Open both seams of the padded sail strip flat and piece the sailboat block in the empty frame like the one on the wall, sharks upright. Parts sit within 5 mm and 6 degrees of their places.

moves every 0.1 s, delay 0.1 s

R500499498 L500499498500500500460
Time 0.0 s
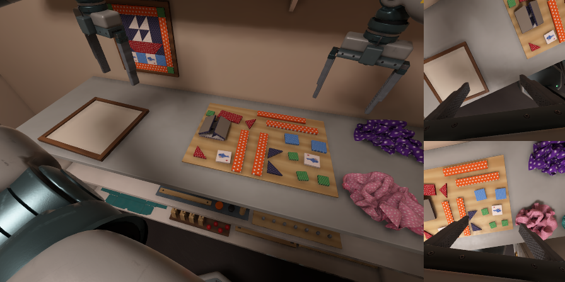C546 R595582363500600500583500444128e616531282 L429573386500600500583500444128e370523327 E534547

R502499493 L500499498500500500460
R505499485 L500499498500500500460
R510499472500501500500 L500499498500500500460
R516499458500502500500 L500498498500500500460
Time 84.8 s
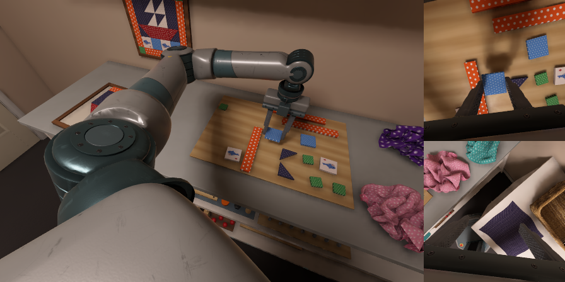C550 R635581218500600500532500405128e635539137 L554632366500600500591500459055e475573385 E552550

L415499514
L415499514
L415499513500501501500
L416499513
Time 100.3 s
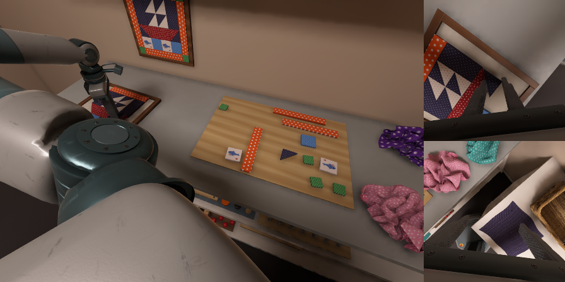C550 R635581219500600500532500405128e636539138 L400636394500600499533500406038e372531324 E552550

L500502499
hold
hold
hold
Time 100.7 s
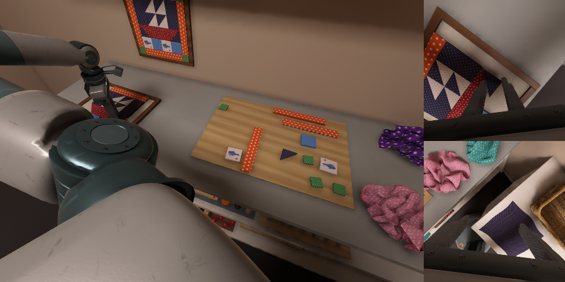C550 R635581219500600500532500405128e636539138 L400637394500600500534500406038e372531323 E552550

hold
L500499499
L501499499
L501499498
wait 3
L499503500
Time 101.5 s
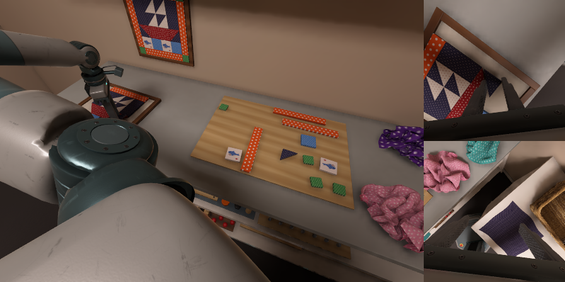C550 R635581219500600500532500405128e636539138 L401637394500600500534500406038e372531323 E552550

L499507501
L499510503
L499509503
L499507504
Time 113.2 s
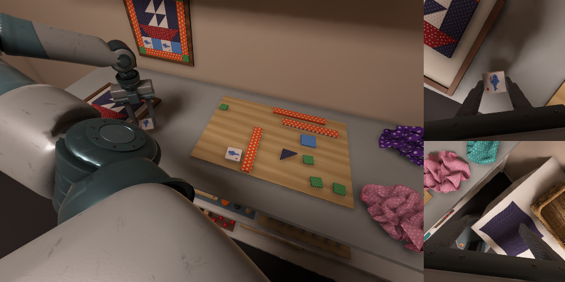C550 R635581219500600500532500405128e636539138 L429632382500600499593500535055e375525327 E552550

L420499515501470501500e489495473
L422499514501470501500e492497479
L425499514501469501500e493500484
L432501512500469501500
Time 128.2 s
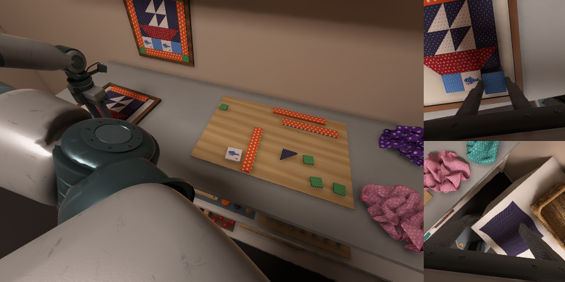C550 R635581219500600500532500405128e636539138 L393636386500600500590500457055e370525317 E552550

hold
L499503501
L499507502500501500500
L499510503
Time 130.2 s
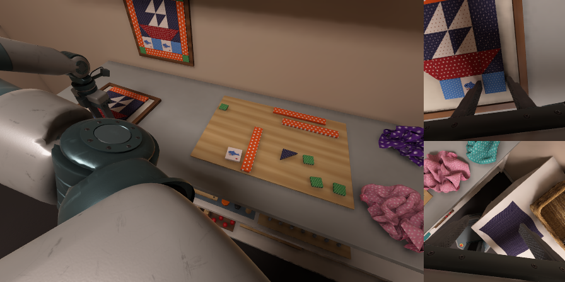C550 R635581219500600500532500405128e636539138 L392642388500600500590501456064e371527320 E552550

L523476494500501500500e501491496
L541475490500503500500
L560480487500506500500
L572486485499508500489
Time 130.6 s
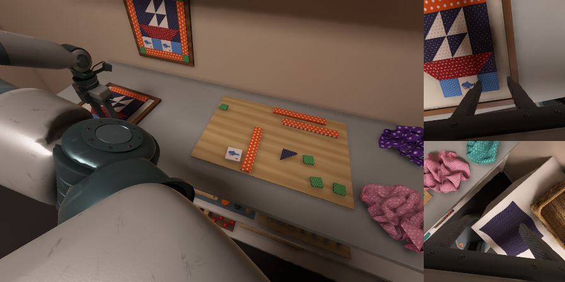C550 R635581219500600500532500405128e636539138 L399635387499600500590501455064e371525319 E552550

L579493484499509499500e511501526
L581497483499510499500e513509533
L582499483500510499500e515515538
L582499483500510499500e520519544
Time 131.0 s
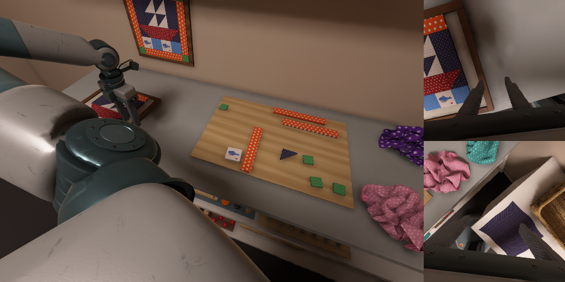C550 R635581219500600500532500405128e636539138 L429632381499600500584501445053e376525330 E552550

L582500483500510499500e526525550
L581500483500510499500e529531552
L581500483500510499500
L581499483500509499500
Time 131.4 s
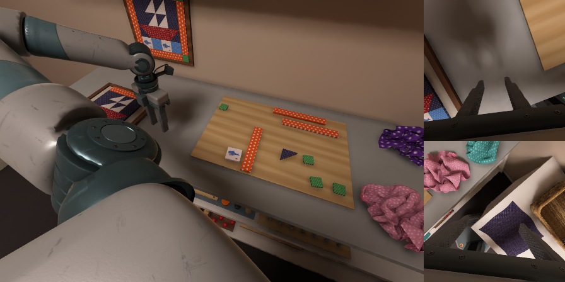C550 R635581219500600500532500405128e636539138 L457632376499600500576501435053e386535348 E552550

L581499483500509499500
L580499484500509500500
L579500483500510500500
L579500484500510500500
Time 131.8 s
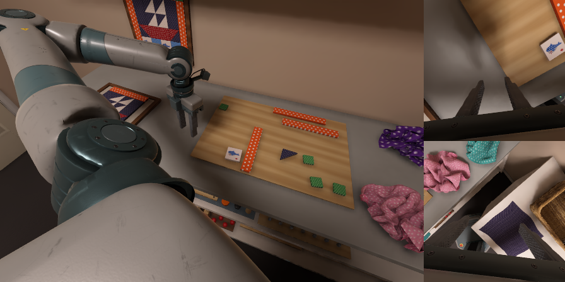C550 R635581219500600500532500405128e636539138 L482632371499600500570501428053e399547363 E552550

L578499484500510499500
L578499484500510499500e584542535
L579499483500510499500e587535529
L580499484500510500500
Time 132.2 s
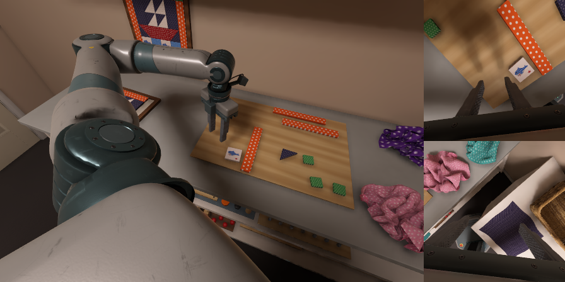C550 R635581219500600500532500405128e635539137 L509632365499600500561500421053e425564378 E552550

L581499484500509500500
L581499483500509500500
L580499483500510499500
L577499484500510499500
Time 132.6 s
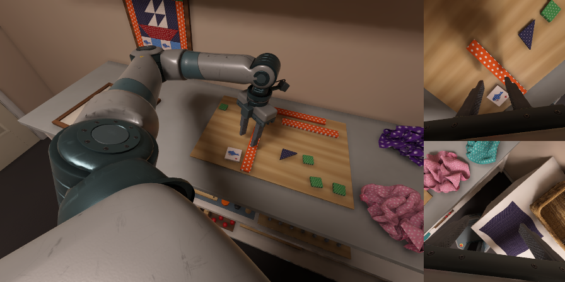C550 R635581219500600500532500405128e635539137 L537632360499600500551500414053e457574385 E552550

L569500486500510499500
L558502488501509499500
L542505491501508499500
L527507494
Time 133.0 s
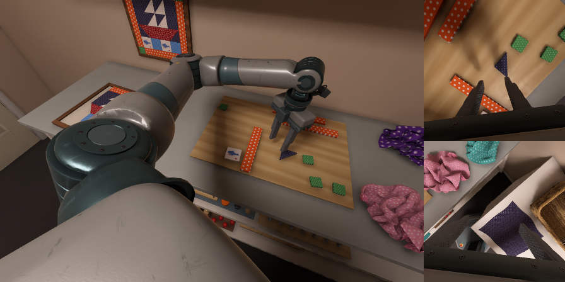C550 R635581219500600500532500405128e635539137 L562632355499600499541500409053e484578383 E552550

L514507498500503499500
L505506499
hold
L499502499
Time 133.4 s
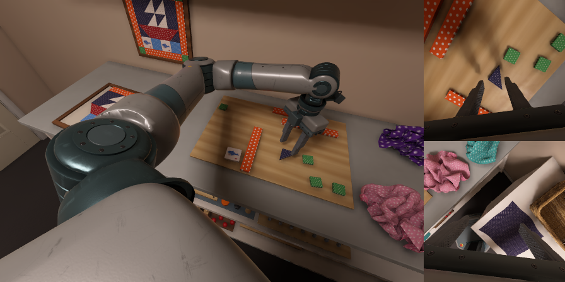C550 R635581218500600500532500405128e635539137 L569635353499600500536500407053e491580381 E552550

L499501500
hold
hold
hold
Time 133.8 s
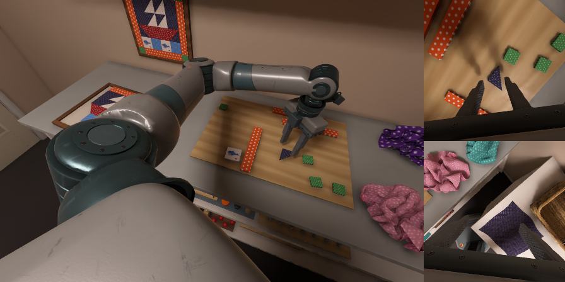C550 R635581218500600500532500405128e635539137 L570636353499600500536500407053e491580381 E552550

hold
hold
L498499500
hold
L498500500
L498500500
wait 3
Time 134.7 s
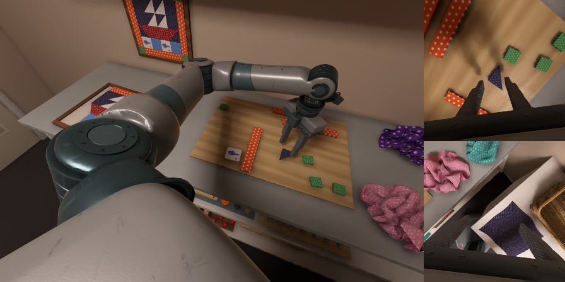C550 R635581218500600500532500405128e635539137 L569636353499600500536500407053e490580381 E552550

L500505500500501500500
L500512500
L500516499
L500514499500501499500
L500510500
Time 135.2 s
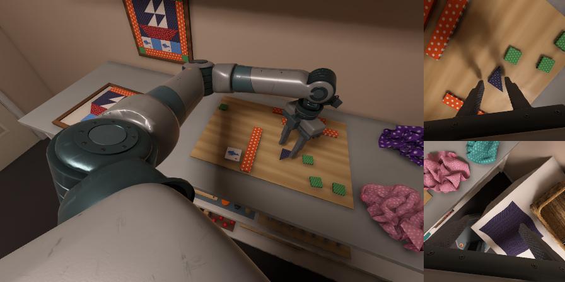C550 R635581218500600500532500405128e635539137 L569640353499600500535500406053e490583381 E552550

L499507500
hold
L499502500
hold
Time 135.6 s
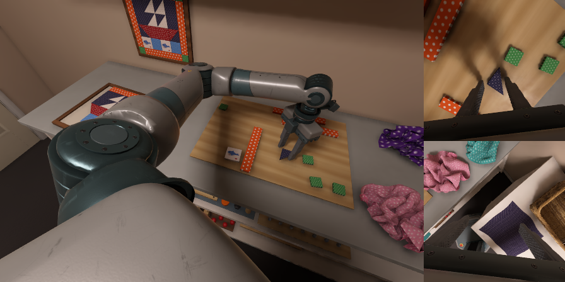C550 R635581218500600500532500405128e635539137 L570642353500600500535500406053e489584380 E552550

L499500500500500500480
hold
hold
hold
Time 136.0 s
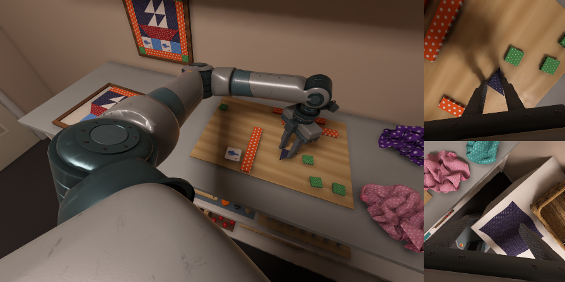C550 R635581218500600500532500405128e635539137 L569643353500600500535500406038e489584380 E552550

L499499500500500500492
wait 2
L498490500e501492502
L494481501500499500500
L478474506500497500500
L459474511500494500500
L440479517500490500500
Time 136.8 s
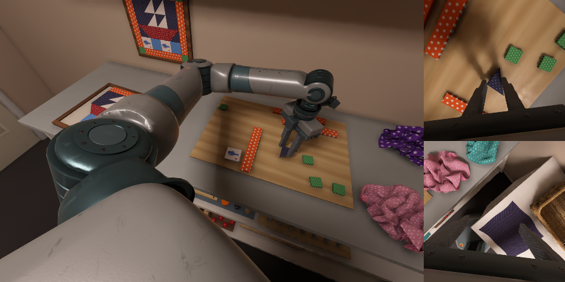C550 R635581218500600500532500405128e635539137 L566637354500600500536500407038e483579383 E552550

L427486520500487500500
L421492522500485501500
L419496523500484501500
L419498522499484501500
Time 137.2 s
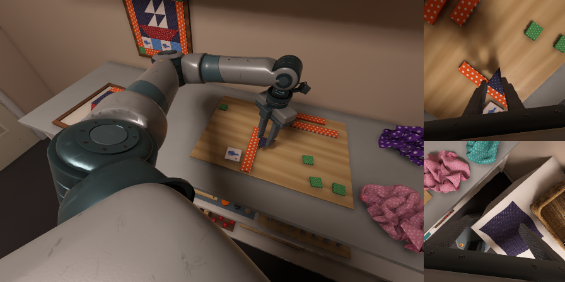C550 R635581218500600500532500405128e635539137 L542632361500600500550500414038e457574385 E552550

L419499523500484501500
L419499522500484500500
L418499522500484500500
L418499522500484500500
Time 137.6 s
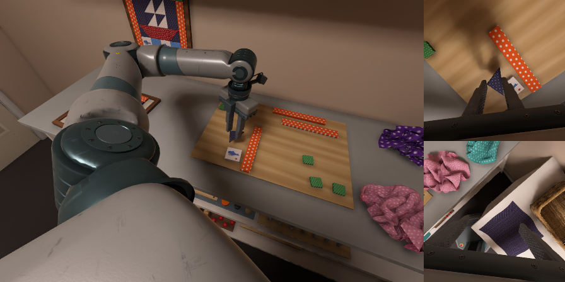C550 R635581219500600500532500405128e635539137 L517632369500600500564500423038e433567381 E552550

L419499522500484501500
L420499522500483501500
L420499523500484501500e439455455
L419498523500484500500
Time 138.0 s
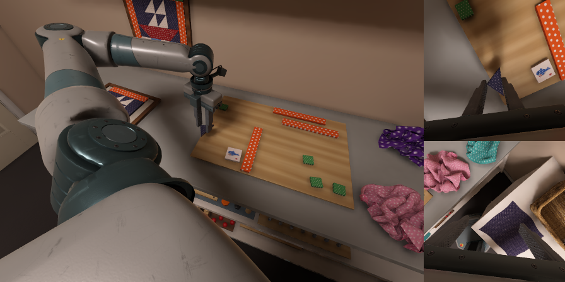C550 R635581219500600500532500405128e636539137 L490632377500600500578500437038e406552368 E552550

L419498523500484500500
L419499522500483500500
L419499522500484501500
L419499522501484501500e473474459
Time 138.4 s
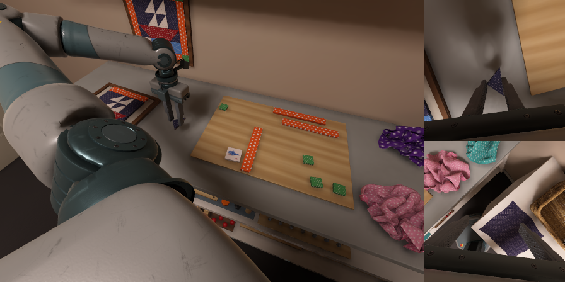C550 R635581219500600500532500405128e636539138 L462632385500600499589499454038e389537352 E552550

L420498522501484501500e477479462
L420498522501484500500e481486467
L419498522500484500500e485489472
L419499523500484501500e488493478
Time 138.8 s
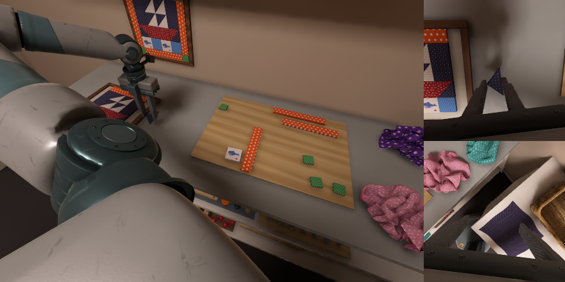C550 R635581219500600500532500405128e636539138 L434632393500600500596500472038e380528338 E552550

L419499522501484501500e491497483
L419499522501484501500e493501488
L419499522501484501500e494506492
L419498522501484501500
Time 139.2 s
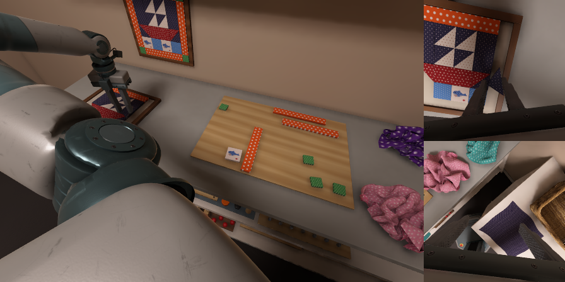C550 R635581219500600500532500405128e636539138 L402632402501600500600499493038e376528330 E552550

L420498522500483501500
L422499522500484501500
L426500521500484501500
L434502519501484501500
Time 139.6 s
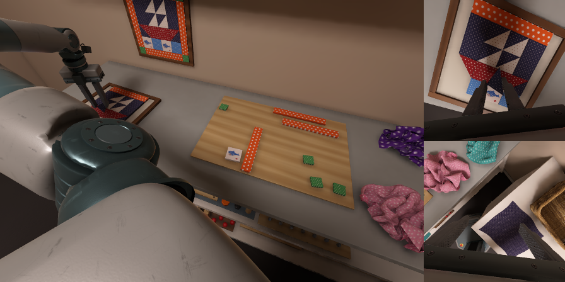C550 R635581219500600500532500405128e636539138 L378632409501600499599499511038e375531331 E552550

L443504515501484501500
L459507511501487501500
L473509507500491501500
L487509504500495501500
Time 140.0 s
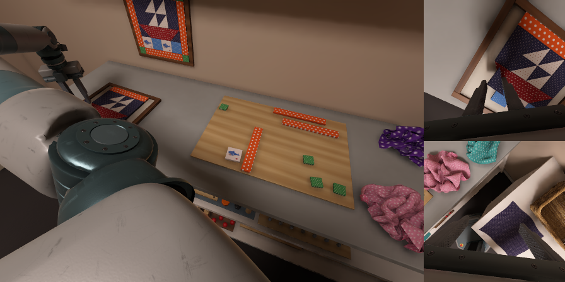C550 R636581219500600500532500405128e636539138 L356634415501600500595499530038e378540338 E552550

L495507501
L499504499
L500502499
hold
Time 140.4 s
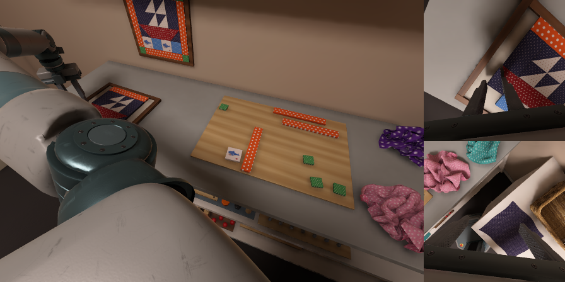C550 R636581219500600500532500405128e636539138 L354636416500600500594500533038e379541340 E552550

hold
hold
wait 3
L501498498
hold
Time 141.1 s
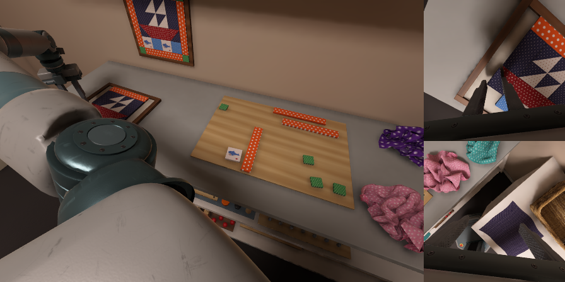C550 R635581219500600500532500405128e636539138 L354637416500600500594500533038e379542340 E552550

L501498498
hold
hold
hold
L500503499
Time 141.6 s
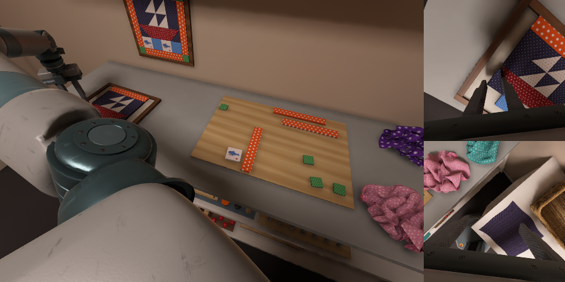C550 R635581219500600500532500405128e636539138 L354637416500600500594500533038e379541340 E552550

L501507499
L502509499
L503508500
L504507500
